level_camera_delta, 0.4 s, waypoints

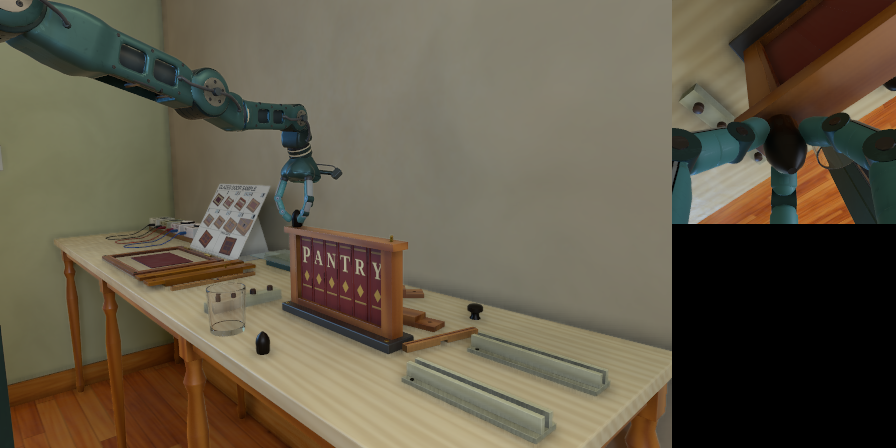R -100 127 1138, -11 97 -21, -42 -23 -88, 23, tips 0 -20 152, 18 10 152, -16 9 151. Base. Camera 364, 0 13 99, 100 2 0

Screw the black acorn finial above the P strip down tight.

R500499501500500499506t500497500i503502500m497502501 B500500500
